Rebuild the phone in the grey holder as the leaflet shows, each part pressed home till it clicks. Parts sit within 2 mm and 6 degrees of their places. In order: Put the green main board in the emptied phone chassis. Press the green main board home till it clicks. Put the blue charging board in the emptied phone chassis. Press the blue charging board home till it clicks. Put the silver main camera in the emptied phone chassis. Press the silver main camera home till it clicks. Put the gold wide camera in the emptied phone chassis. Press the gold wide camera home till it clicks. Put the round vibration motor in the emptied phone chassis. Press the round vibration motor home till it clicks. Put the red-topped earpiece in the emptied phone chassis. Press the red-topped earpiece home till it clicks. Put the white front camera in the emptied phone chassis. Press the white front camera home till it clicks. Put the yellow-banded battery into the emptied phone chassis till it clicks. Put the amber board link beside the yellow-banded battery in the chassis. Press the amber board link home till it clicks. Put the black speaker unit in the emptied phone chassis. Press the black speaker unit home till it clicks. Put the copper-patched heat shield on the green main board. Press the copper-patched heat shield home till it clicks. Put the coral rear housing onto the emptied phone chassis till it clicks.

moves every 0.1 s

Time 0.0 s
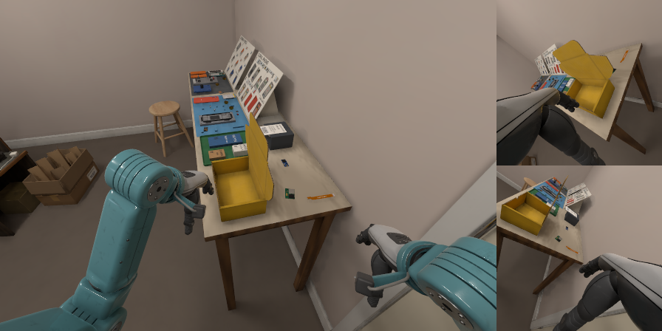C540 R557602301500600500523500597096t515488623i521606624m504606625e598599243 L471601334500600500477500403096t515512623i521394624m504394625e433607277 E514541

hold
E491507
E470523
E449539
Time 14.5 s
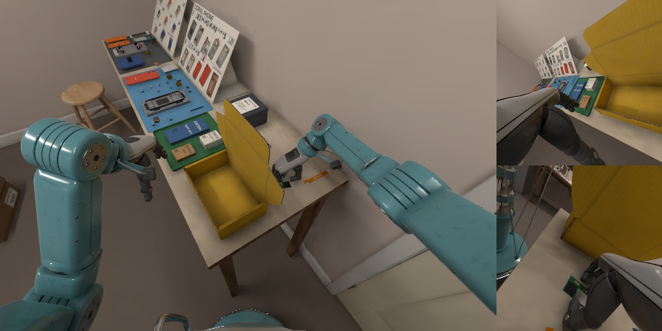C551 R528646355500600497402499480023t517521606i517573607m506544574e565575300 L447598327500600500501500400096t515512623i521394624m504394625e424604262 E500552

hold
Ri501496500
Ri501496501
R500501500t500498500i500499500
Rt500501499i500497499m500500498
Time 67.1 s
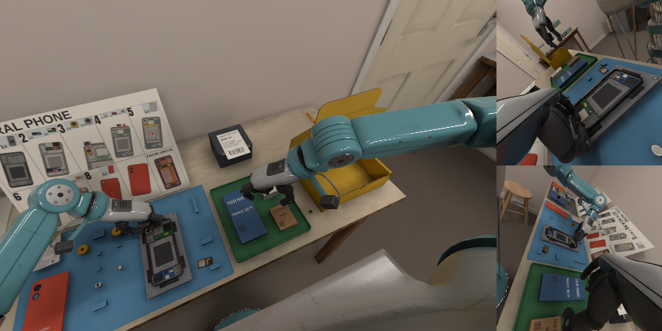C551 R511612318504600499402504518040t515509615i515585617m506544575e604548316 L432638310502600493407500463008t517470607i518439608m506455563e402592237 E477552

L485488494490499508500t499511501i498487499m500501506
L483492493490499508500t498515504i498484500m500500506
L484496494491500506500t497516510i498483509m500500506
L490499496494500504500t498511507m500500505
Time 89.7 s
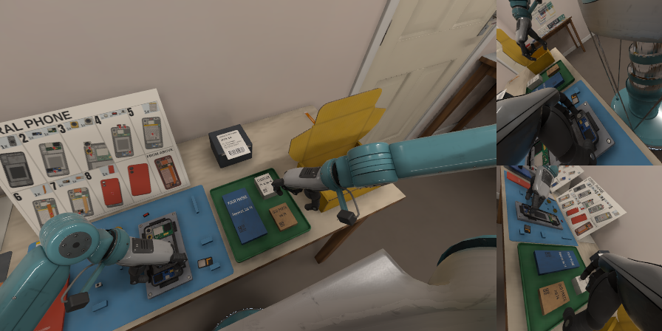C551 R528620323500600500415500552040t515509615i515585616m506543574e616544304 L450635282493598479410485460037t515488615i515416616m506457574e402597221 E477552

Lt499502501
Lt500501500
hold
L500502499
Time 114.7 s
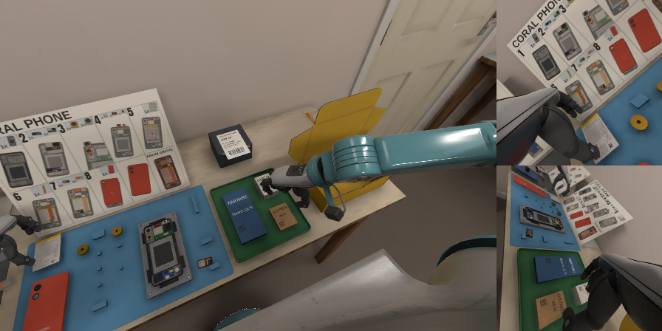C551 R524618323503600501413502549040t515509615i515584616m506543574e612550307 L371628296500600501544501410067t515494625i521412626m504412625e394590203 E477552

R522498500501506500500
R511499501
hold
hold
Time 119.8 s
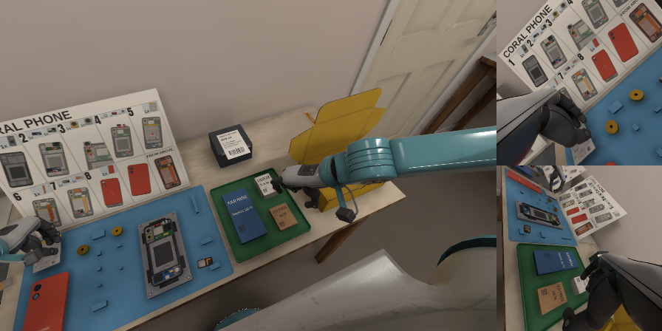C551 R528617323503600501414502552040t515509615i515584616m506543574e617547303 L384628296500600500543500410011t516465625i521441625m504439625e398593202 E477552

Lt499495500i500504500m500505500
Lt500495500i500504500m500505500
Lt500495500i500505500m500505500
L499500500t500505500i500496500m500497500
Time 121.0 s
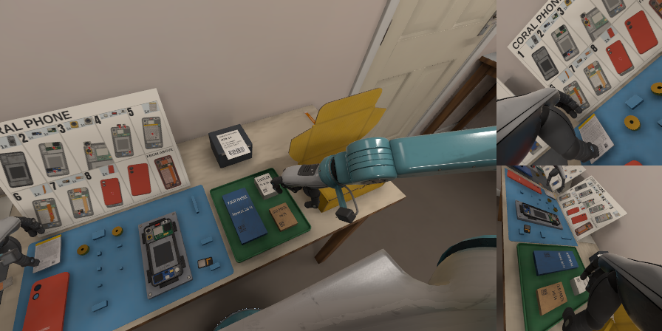C551 R528617323503600501414502552040t515509615i515584616m506543574e617547303 L373628295499600501546501411066t515493624i521413625m504413625e395591202 E477552

L494499500i500499500
hold
hold
hold
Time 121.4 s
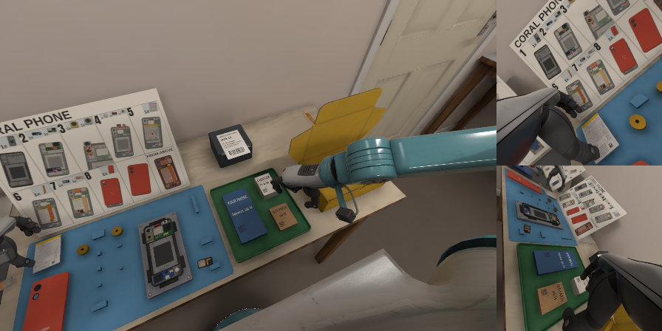C551 R528617323503600501414502552040t515509615i515584616m506543574e617547303 L372627295499600501546501411068t515495624i521412625m504412625e394590202 E477552

L500508500
L500516501
L501521500
L501520500
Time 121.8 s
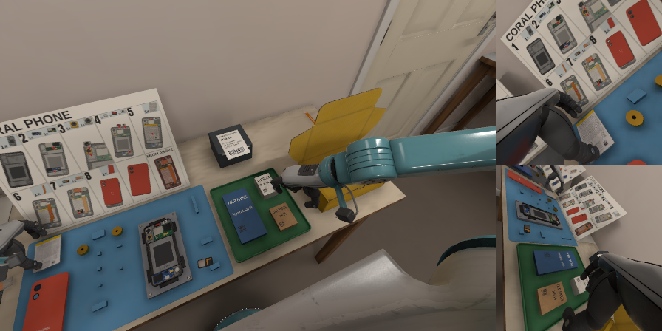C551 R528617323503600501414502552040t515509615i515584616m506543574e617547303 L372634295499600501546501411068t515495624i521412625m504412625e396592202 E477552

L500517500
L500512500
L500507500
hold
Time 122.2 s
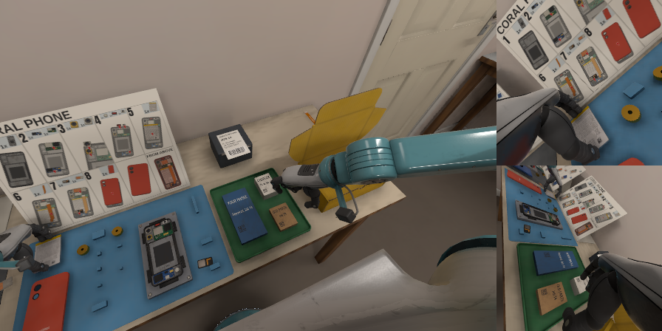C551 R528617323503600501414502552040t515509615i515584616m506543574e617547303 L372638295499600501546501411068t515495624i521412625m504412625e398593202 E477552

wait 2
Lt500494500i500505500m500505500
hold
L500501500i500505500m499500500
Lt500495500i500505500m500498500
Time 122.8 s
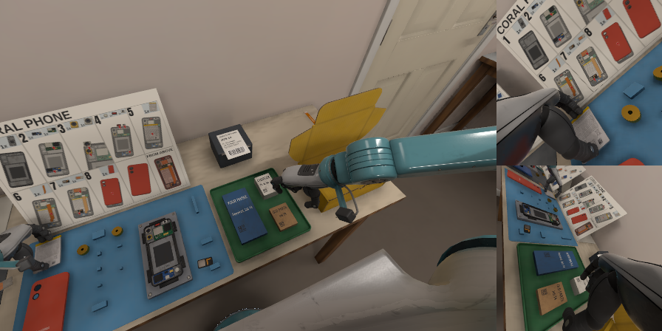C551 R528617323503600501414502552040t515509615i515584616m506543574e617547303 L372638295499600501546501411061t515491624i521417625m504413625e398593202 E477552

Lt500499500i500505500
Lt500497500i500502500m500501500
Lt501493500i500504500m500504500
Lt501491500i500505500
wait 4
L500496500
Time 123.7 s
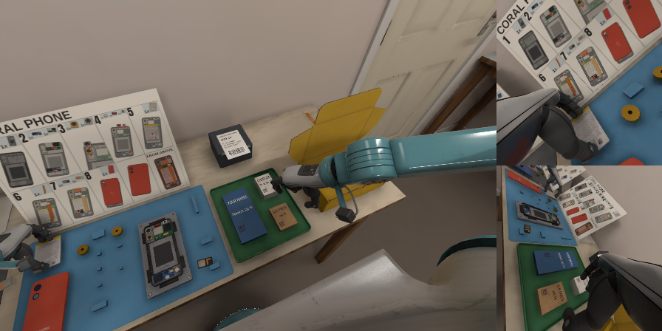C551 R528617323503600501414502552040t515509615i515584616m506543574e617547303 L372638295499600501546501411061t515491624i521417626m504414625e398593202 E477552

L502489500
L505483500
L511481500500501500500
L520483500
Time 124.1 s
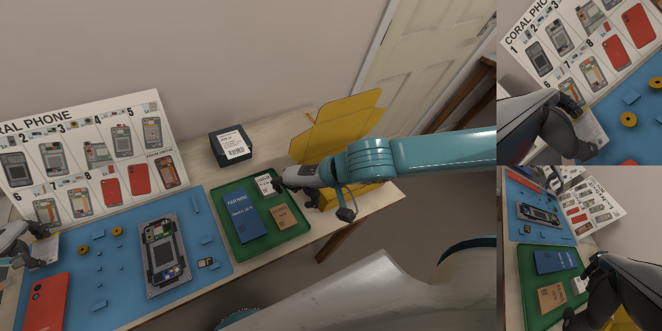C551 R528617323503600501414502552040t515509615i515584616m506543574e617547303 L375631295499600501545502411061t515491624i521417626m504414626e397592202 E477552

L528486500
L537490499
L543493499500501499500
L548496500
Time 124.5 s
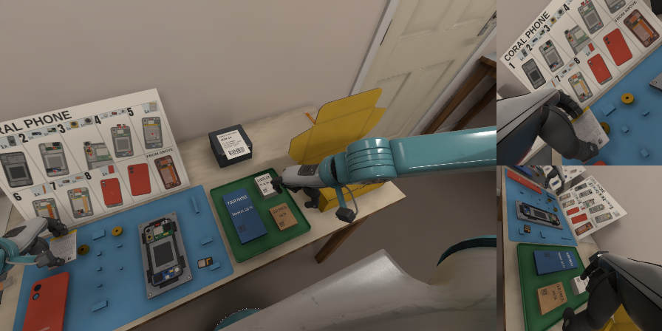C551 R528617323503600501414502552040t515509615i515584616m506543574e617547303 L391628295500600501544501410061t515491624i521417626m504414626e400595201 E477552

L552499500499501500500
L553500500499501500500
L553500499
L553500499500501500500
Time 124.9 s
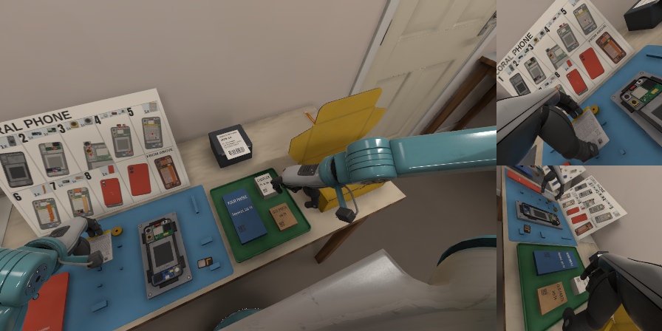C551 R528617323503600501414502552040t515509615i515584616m506543574e617547303 L413627295500600501543501410061t515491624i521417626m504414626e409601204 E477552

L554500499
L554500500500502499500
L553501500
L549504500
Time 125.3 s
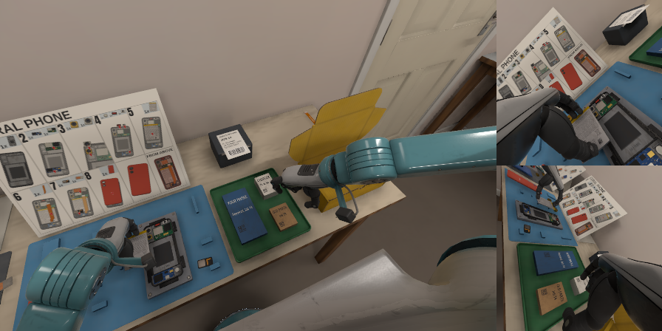C551 R528617323503600501414502552040t515509615i515584616m506543574e617547303 L436628295500600501542501409061t515491624i521417626m504414626e421607208 E477552

L544507499
L530512499499501500500
L516514500
L506510500
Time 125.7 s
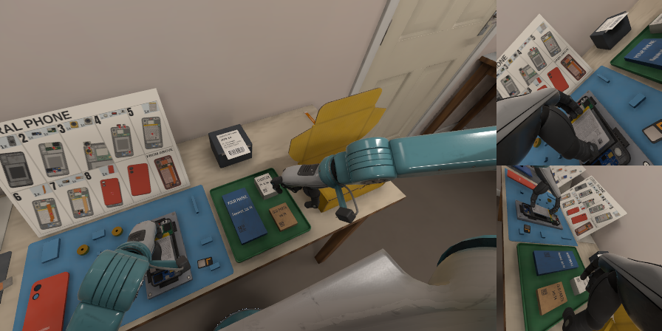C551 R528617323503600501414502552040t515509615i515584616m506543574e617547303 L446633295500600500541500409061t515491624i521417626m504414626e430609209 E477552

hold
hold
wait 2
L500504502
L500507503499501500500
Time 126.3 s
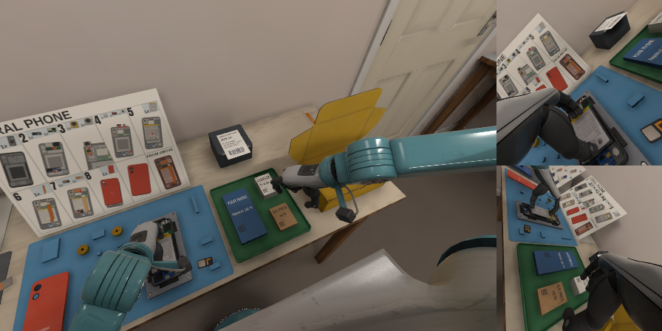C551 R528617323503600501414502552040t515509615i515584616m506543574e617547303 L447633295500600500541500409061t515491624i521417626m504414626e430609209 E477552

L500507502e496499502
L500504501
L500503500
hold
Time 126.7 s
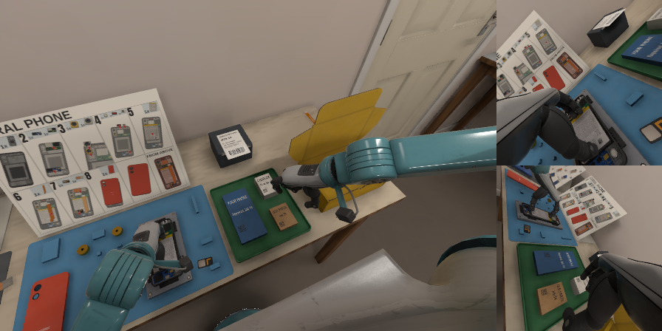C551 R528617323503600501414502552040t515509615i515584616m506543574e617547303 L447636296500600499540499408061t515491624i521417626m504414626e429609209 E477552

hold
hold
L499501500
L499501499500499500500
hold
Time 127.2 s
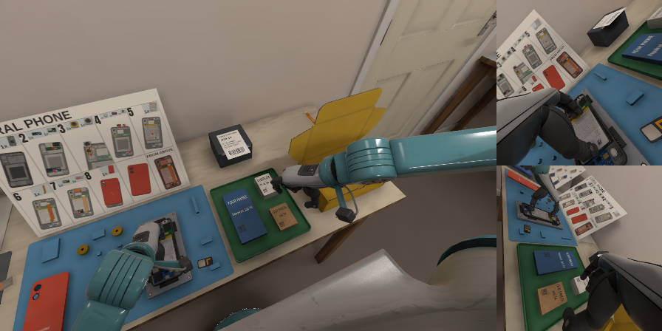C551 R528617323503600501414502552040t515509615i515584616m506543574e617547303 L446636296500600499541500409061t515491624i521417626m504414626e429609209 E477552

L500500500
hold
hold
L500502500
L500504500
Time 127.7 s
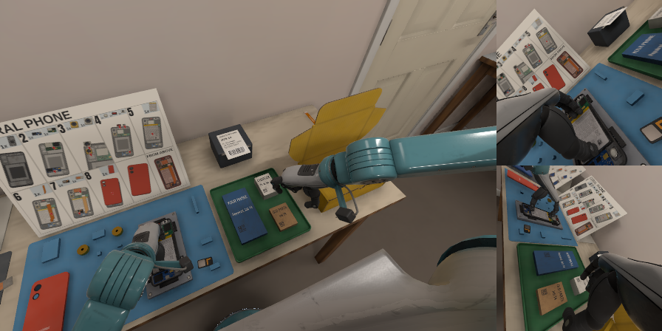C551 R528617323503600501414502552040t515509615i515584616m506543574e617547303 L446636296500600500541500409061t515491624i521417626m504414625e429609209 E477552

L500507500
L500510500
L500512499
L500512499499500500500
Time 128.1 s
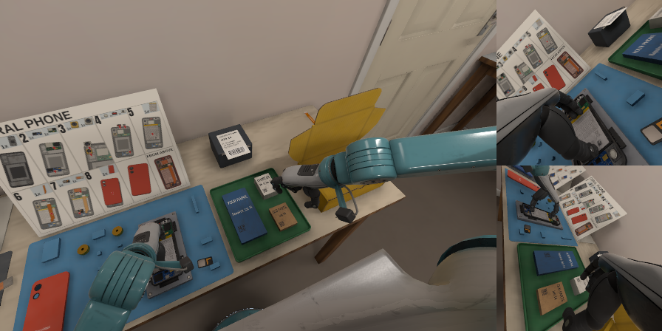C551 R528617323503600501414502552040t515509615i515584616m506543574e616547303 L446637297500600501541501409061t515492624i521418626m504415625e429609209 E477552

L500513498
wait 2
L500507499499500500500t501491500i500503500m500501500
L501502500500500501500t501497500i500498500m500498500
L501501500t501503500i500493500m500495500
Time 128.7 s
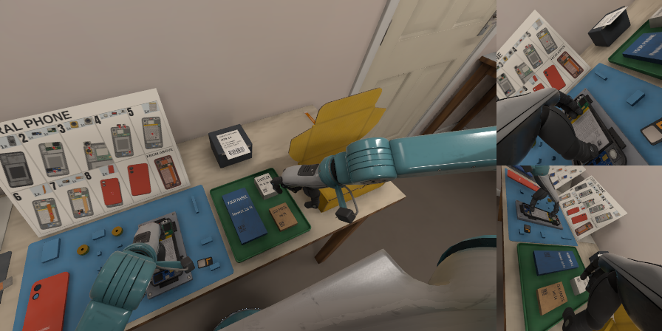C551 R528617323503600501414502552040t515509615i515584616m506543574e617547303 L447637296499600501541501409061t514492624i521418625m504414625e430609209 E477552

L500499500t501506500i500491500m500494500
L499492499500502500500t501507500i500490500
L496483497500506500500t500507500i500495500
L485477489500512500500t500502500i500499500
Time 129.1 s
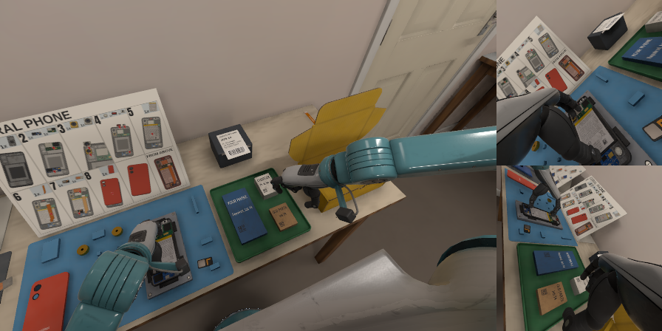C551 R528617323503600501414502552040t515509615i515584616m506543574e617547303 L445632295499600501536501407076t515499624i521408626m504409625e428609209 E477552

L474477481500518499500
L464480473499523499500
L459482468499526500500t500499500
L459485467499526500500
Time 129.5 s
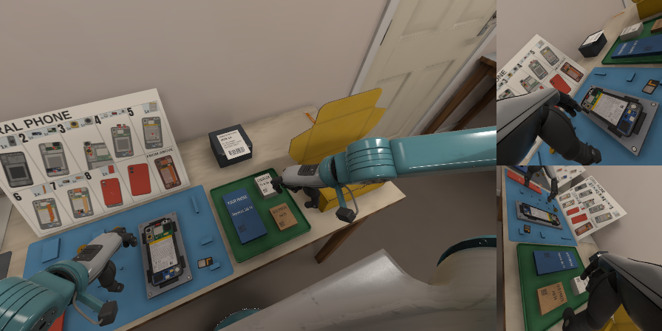C551 R528617323503600501414502552040t515509615i515584616m506543574e617547303 L430624283499600501503501400075t515499624i521408626m504409625e407599197 E477552

L461487470499523500500
L469490477500517499500e457444470
L479493484500511499500
L489496491
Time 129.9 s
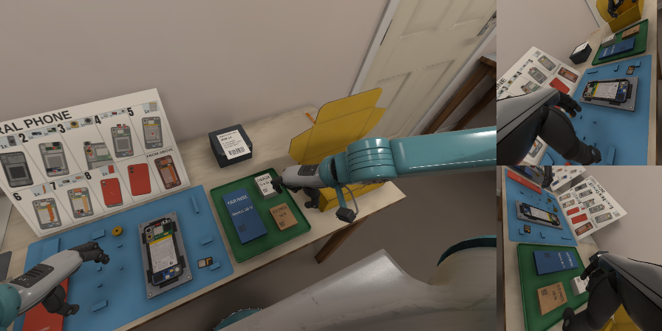C551 R528617323503600501414502552040t515509615i515584616m506543574e617547303 L419620275500600501481500402075t515498624i521408626m504409625e389577184 E477552

hold
hold
hold
B499498501
B497490505
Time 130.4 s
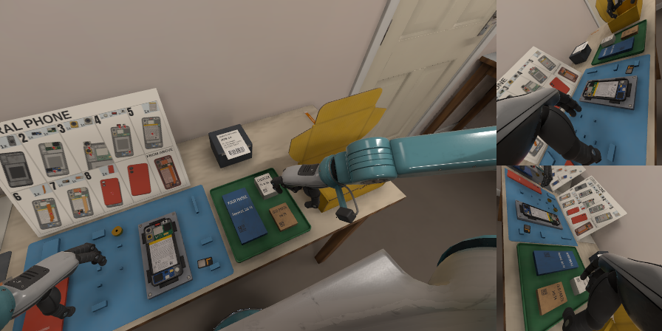C551 R528617323503600501414502552040t515509615i515584616m506543574e617547303 L419619274500600500481500402075t515498624i521408626m504409625e388575183 E477552

B495479511
B492468518
B490458523
B488450527
